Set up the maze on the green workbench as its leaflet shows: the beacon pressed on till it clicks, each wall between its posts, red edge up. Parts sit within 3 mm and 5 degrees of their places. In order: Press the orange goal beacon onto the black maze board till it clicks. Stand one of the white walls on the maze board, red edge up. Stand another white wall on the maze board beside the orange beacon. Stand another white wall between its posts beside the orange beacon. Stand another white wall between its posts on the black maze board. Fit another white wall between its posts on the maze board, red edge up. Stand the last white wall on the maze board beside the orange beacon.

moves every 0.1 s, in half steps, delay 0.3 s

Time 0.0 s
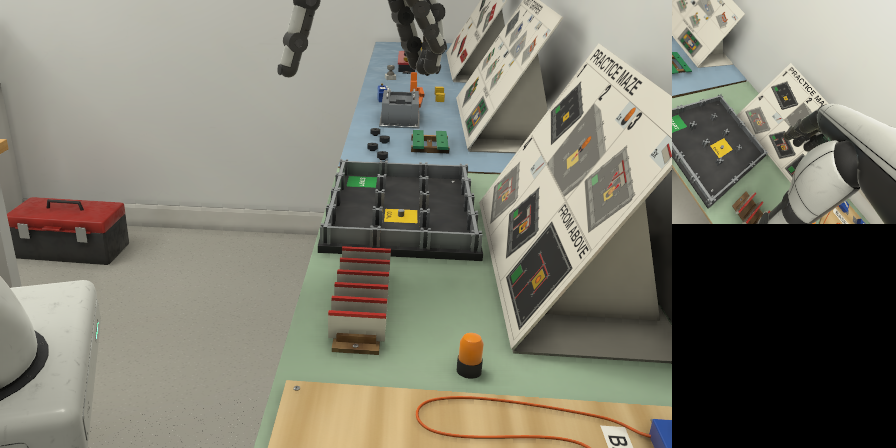C525 R506542460500600500597500525136t521485675i530648677m506649678r482650673l460647646e384483397

hold
Ri499500500m500498500
Ri497500500m500473498r500485502l500497502
Ri494500500m501437479r501441491l502469509
Ri493500499m502423446r502416458l509424494
Rm503445439r503430424l510414454
Rm502478457r501468434l506446436
Rr501495466l501486452
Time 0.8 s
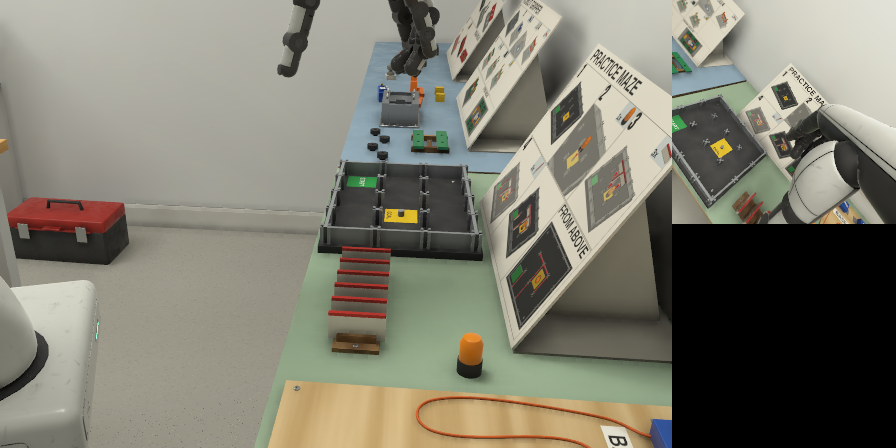C525 R505542460500600500597500525118t521485675i525648677m506600666r483607670l462626654e384483397

R501500498m500499491l500501478
Ri500501500m500500494r501501498l501501491
R504504491500496500500t500506501i500496500
R507512479499488497500t500511501i500490500l501501498
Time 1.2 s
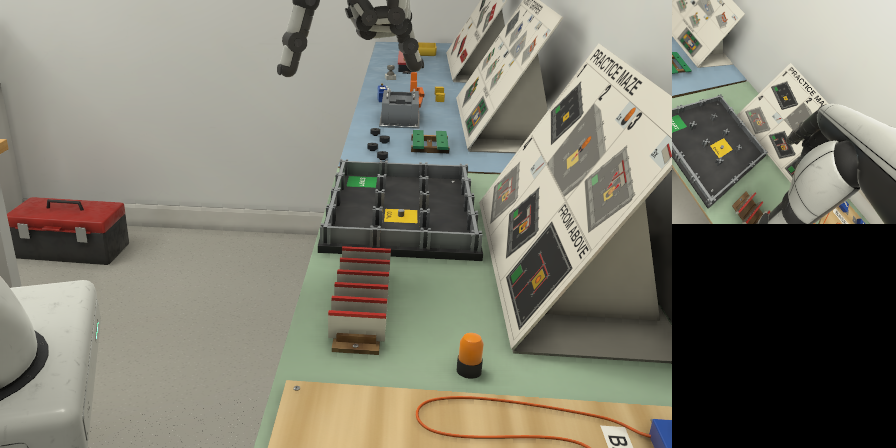C525 R505542460500600500597500525097t521484675i522643678m509562611r485557596l469555591e384483396

R512524468499480497500t500513501i500488500
R518530460499474497500t500513500i500489499
R522534455499472497500t499512500i499488500
R521534452499472497500t499512500i499488500
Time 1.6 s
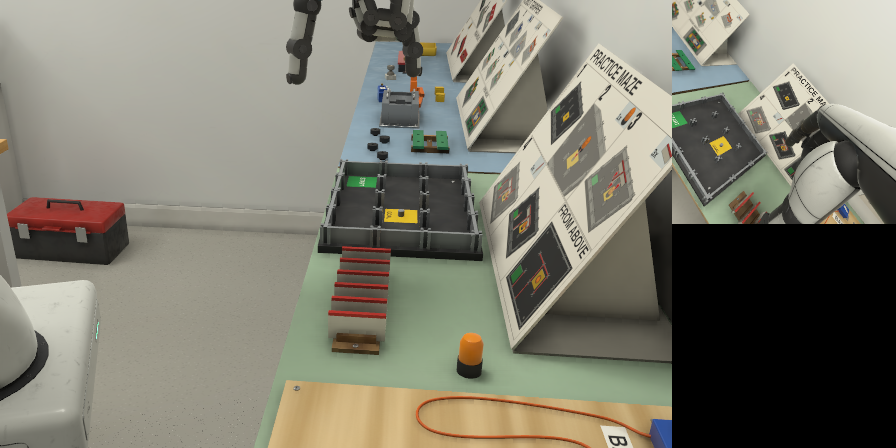C525 R507544457501600499595499531084t522493676i522635678m509562606r486557594l470555585e384484397

R520536450498470495500t500513500i500487500
R520536450498470495500t500512500i500488500
R522536451497468497500t500511500i500488500
R521536452497470497500t500510500i500495500
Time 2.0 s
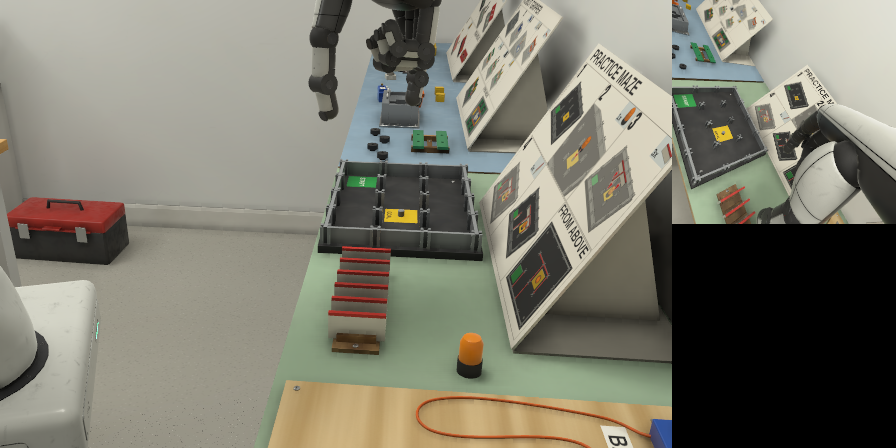C525 R511552448503600499586498550061t521508677i521620678m509562606r486557594l470556585e384483400

R522538451497470497500t500510500i500495500
R522536451497470497500t501503500i501494500m500500499r500500499
R522536451497470497500t501513498i502481497m500500496r500500496l500500497
R521536452497470497500t500502500i500499500m500499500r500499500l501500500
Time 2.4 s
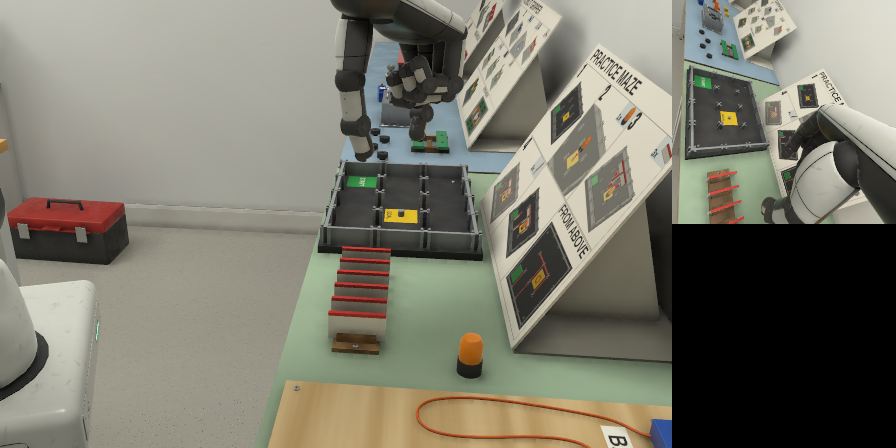C525 R516560437507600498572497569041t521522677i521608678m509562606r486557594l470556585e389482404

R521536452497468497500m500500501r500500501l500500501
R521536452496470498500r500500502
R522536451496470498500i499503500
R520538450497470497500
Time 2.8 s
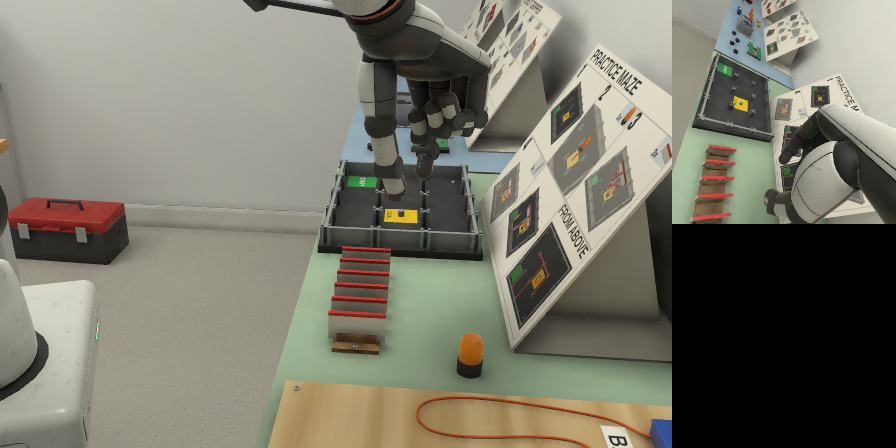C525 R521567428510600498556496583025t522532676i523595677m509562603r486557592l470556583e400482404

R519536452497470497500l501500500
R521534452497470497500
R521536452496470498500
R521538452496470498500
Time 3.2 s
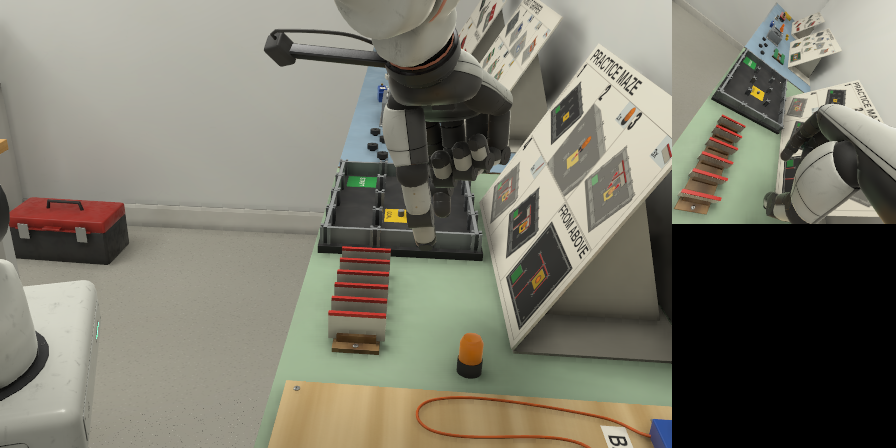C525 R526576416513599499533497594034t521528677i522605678m509562605r486557594l469556585e413483402

R520536454496472498500
R517532455497474497500
R515528461497476497500
R513522471496482498500
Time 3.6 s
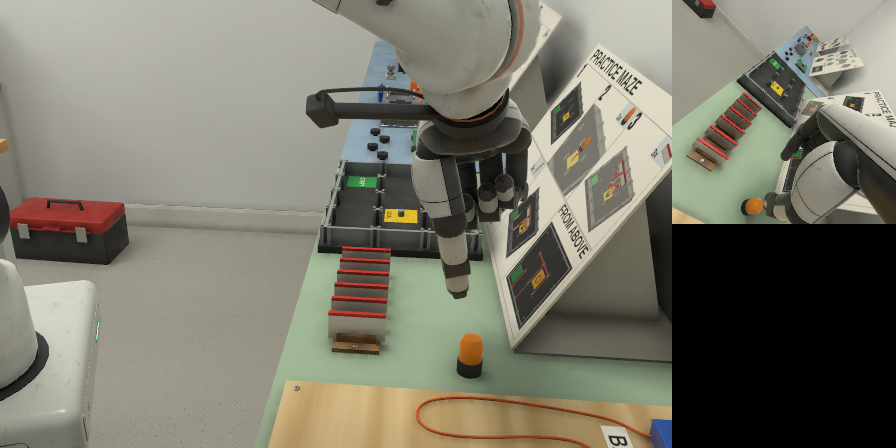C525 R531584406516599500510498599034t521528677i521605678m509562605r486557594l470556585e427487397

R507512484498488499500
hold
R498498499
hold
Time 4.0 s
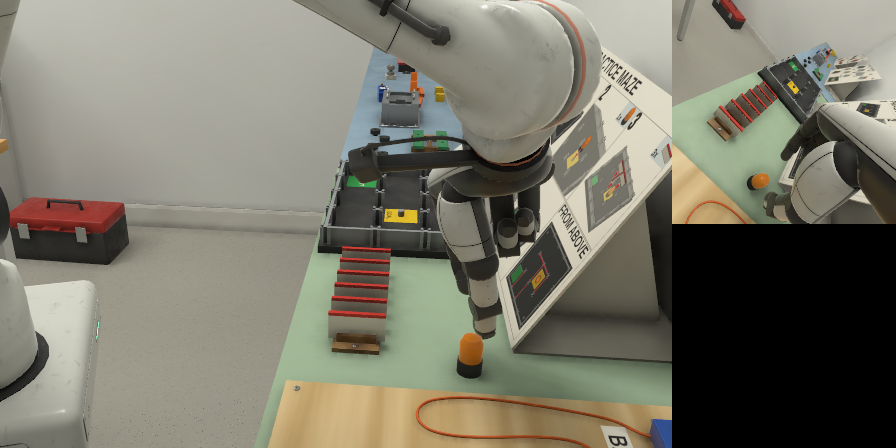C525 R535589399517598502495499600034t521528677i521605678m509562605r486557594l470556585e437491393

hold
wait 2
R496498500
hold
hold
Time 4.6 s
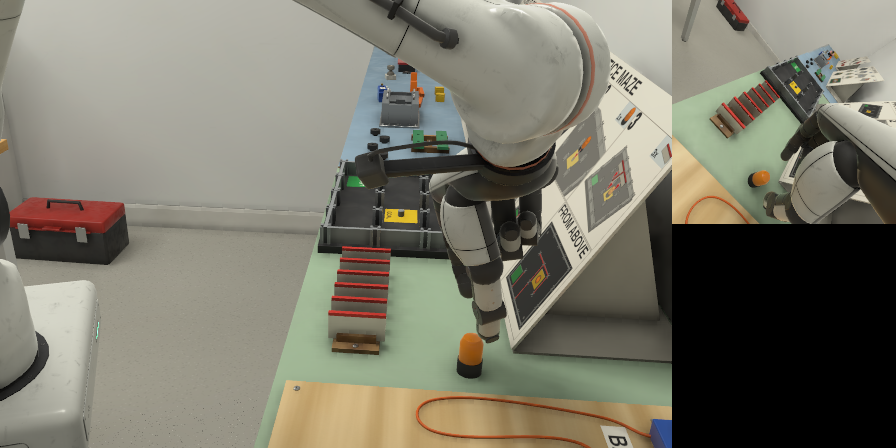C525 R535589399517598502493500600034t521528677i521605678m509562605r486557594l470556585e438492393

R498498499
hold
R499502502t500504500i500498500
R498516505t500505500i500496500
R499532508497500501500t500505500
R497540507t500504500i500496500
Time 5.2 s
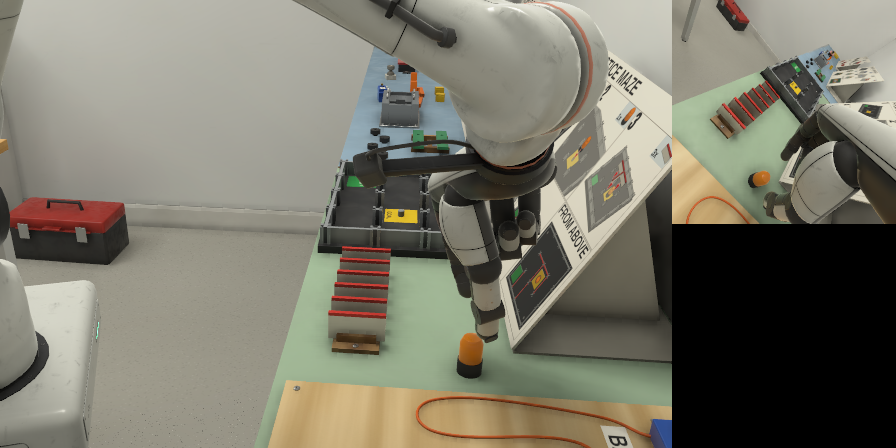C525 R535589398517598502493500600034t521528677i521605678m509562605r486557594l470556585e438492393

R498540504t500504500i500496500
R498536499501500498500t500504500i500496500
R498530499t500504500i499496500
R498514499t500504500i499496500
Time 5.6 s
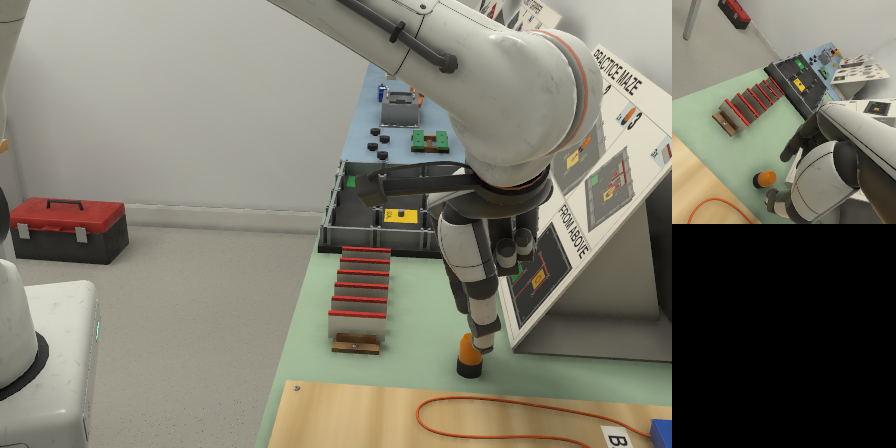C525 R535594400517599501493501600028t521533677i522602678m509562605r486557594l470556585e440493393

Rt500504500i500496500
Rt500504500i500495500
Rt500504500i500495500
Rt500504500i500495500
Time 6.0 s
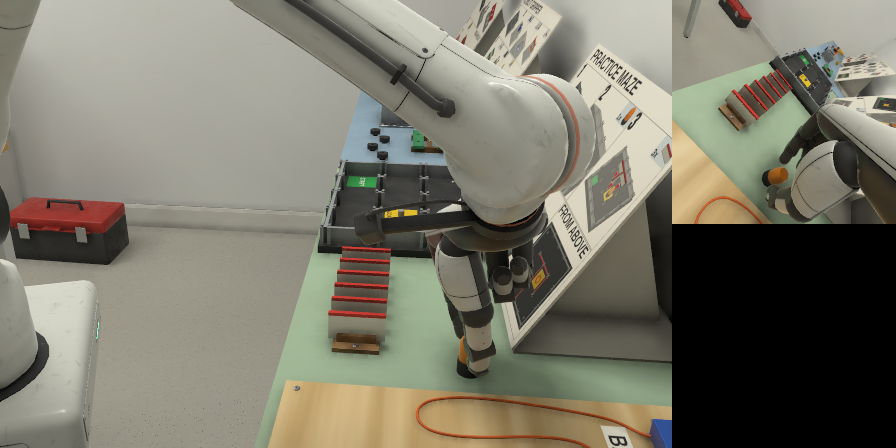C525 R535602400517599501493500600020t522538677i521597678m509562605r486557594l470556585e442494392

Rt500504500i500495500
Rt499504500i500495500
Rt499504500i500495500
Rt499500500i500499500
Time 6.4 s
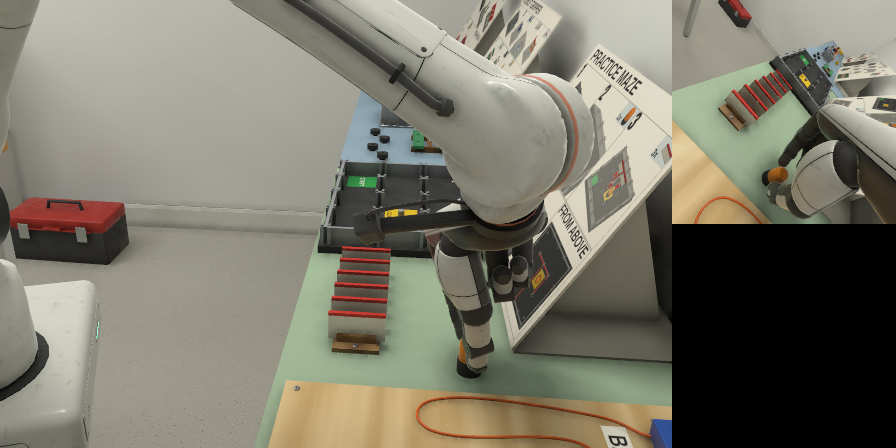C525 R535602400517599501493500600012t522543677i522592678m509562605r486557594l470556585e442494392

Rt501504498i501495498m500500499r500500499l500500499
R497494501t501509497i501490497m500500495r500500496l500500496
R497468501t502513496i502488496l501500496
R497444507m500500495r500500496l501501496
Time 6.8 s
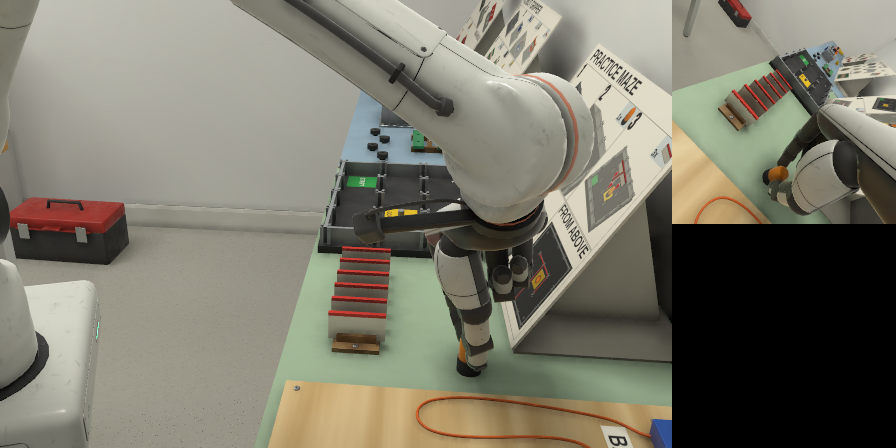C525 R535602400517599501493500600008t521545677i522588679m509562605r486557594l470556585e442494392

R494438533500506500500m500500496r500500496l501501496
R492452564500510500500m500500496r500500496
R490472592500512500500m500500496r500501496l501501497
R488490606500512500500m500500496r500501496l500501497
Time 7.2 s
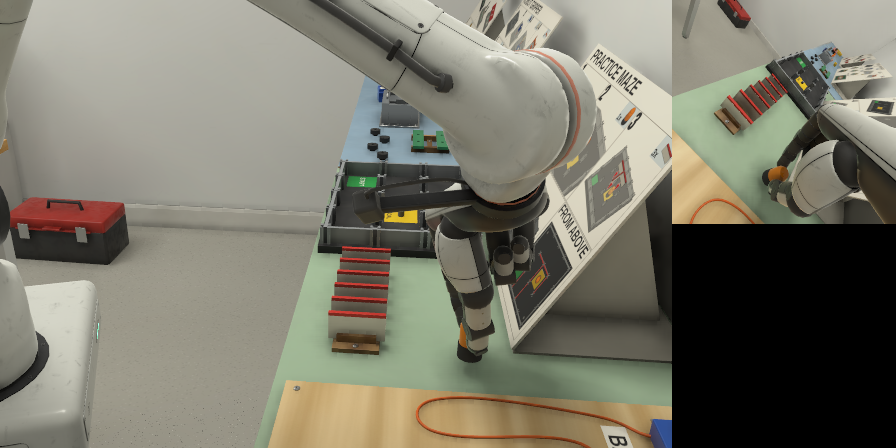C525 R535596400518598501493500600007t521546676i523586678m509562600r486557590l470556581e439492393

R486498612500510500500m500500496r500501496l500501497
R487498610501510498500i501489497m500500496r499501496l500501497
R487498610503510499500m500500496
R487498610503510499500m500501497r499502498l500501498
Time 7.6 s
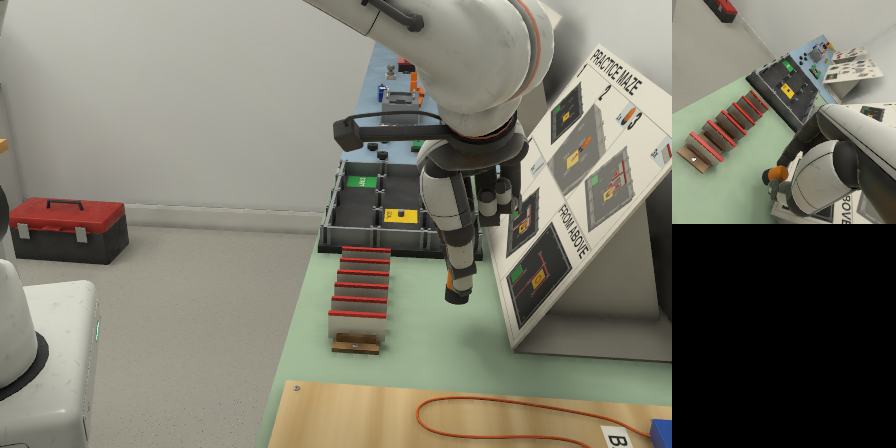C525 R533589418517599499502501600007t522546676i523586678m509563595r486558585l470557576e432488400

R487498610503510499500
R486498612503512497500
R488500613503512497500m500501499r500502499
R487498610502510496500
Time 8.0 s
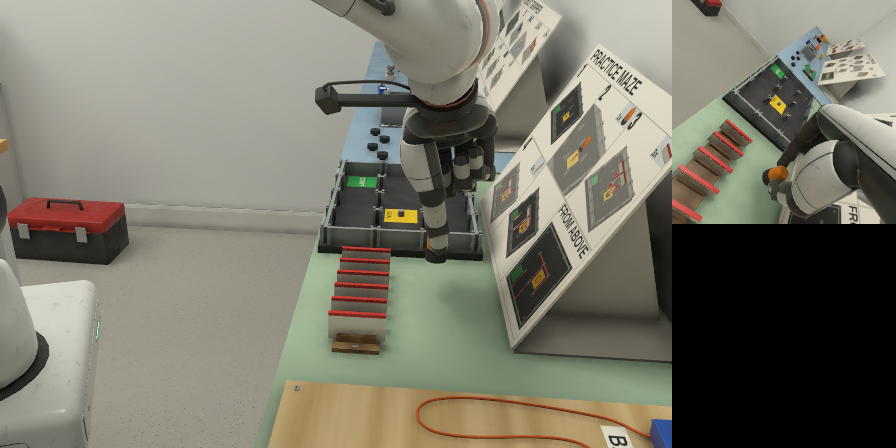C525 R531589439516599497508502600007t522547676i522586678m509563591r486558581l469559573e427486406

R487498610502510496500
R487498610503510497500
R488500611503510499500
R489504600503510499500
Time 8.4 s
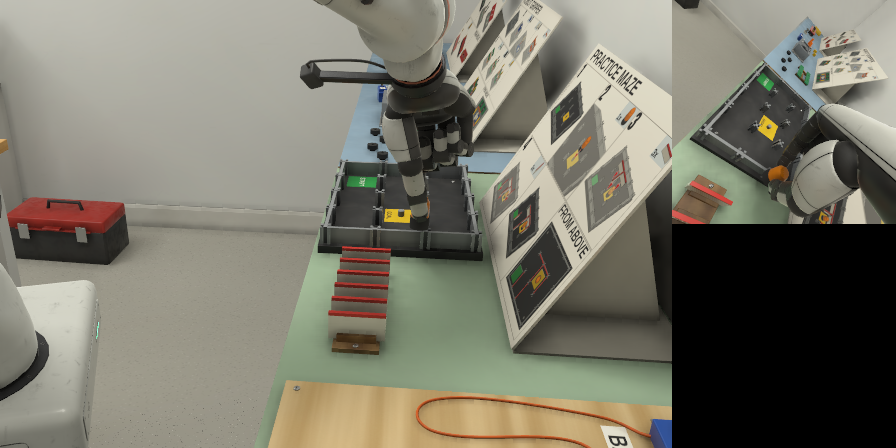C525 R528590463516599496517502598007t522547676i522586678m509564589r486561580l469559572e424486411

R492520573
R494530539503504497500
R497522512
hold
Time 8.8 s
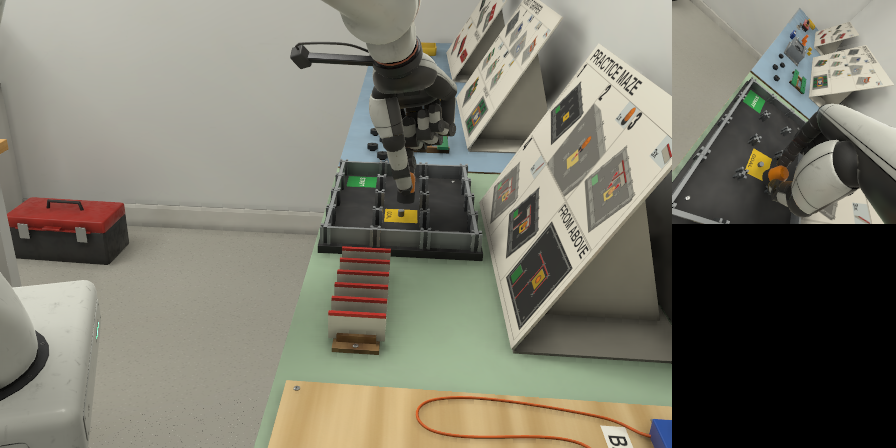C525 R526590487515599494525502597008t522547676i522587678m509565589r486561580l469559572e426487418

hold
hold
hold
hold
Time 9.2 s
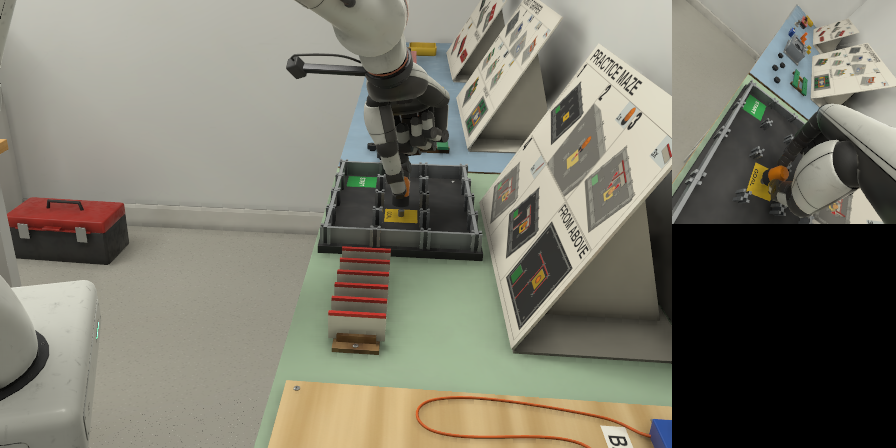C525 R525594495516599494528501596007t522547676i522587678m509565589r486561580l469559572e427488420

R502498496
hold
hold
R497500497
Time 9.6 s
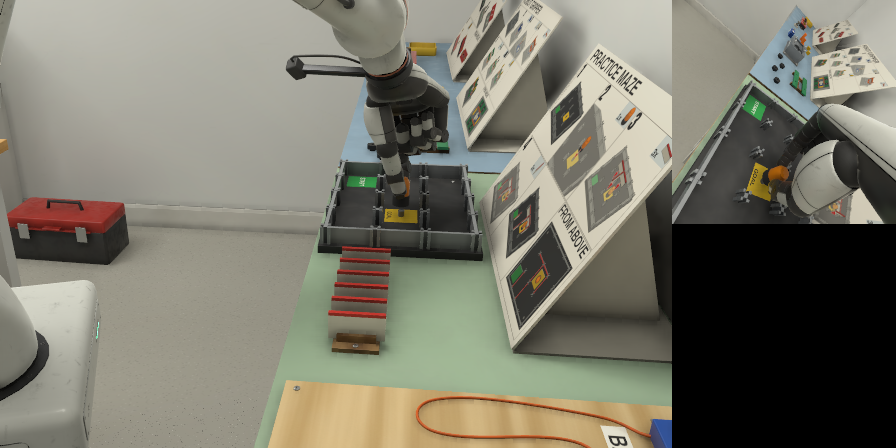C525 R525594495516599495528501596007t522547676i522587678m509565589r486561580l469559572e427488420

R498504495503500499500t503518495i503482494m500499501l500500501
R498510490505500498500t503525492i504475491
R499510493505500498500t503526492
R500508496i504474490l501500500
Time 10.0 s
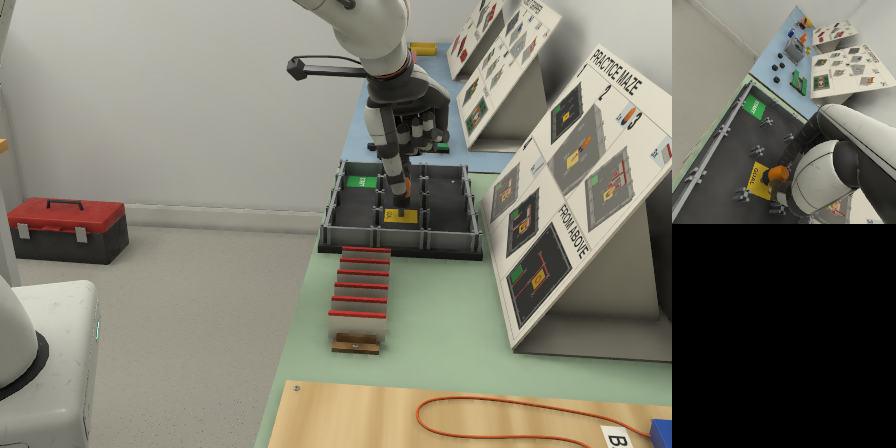C525 R525595495516599495528500596007t522547676i522586678m509565589r486561580l469559572e427488420

R499510497t503525491m500500499
R499512497
R498512499
R498512499
